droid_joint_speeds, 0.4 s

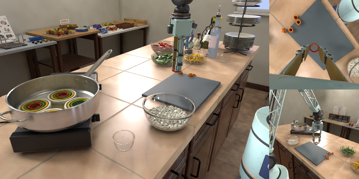R joints 92 14 123 -2 43 -41, 2 -556 129, -3 0 -100, 76 66 -2, 46. Torso joints 54. Base. Camera 1004 -106 493, -73 -53 -43, -59 81 0

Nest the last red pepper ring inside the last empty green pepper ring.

[-0.38, -0.01, -0.19, 0.00, 0.20, 0.38, 0.76, 0.000, 0.000, 0.000, 0.000]
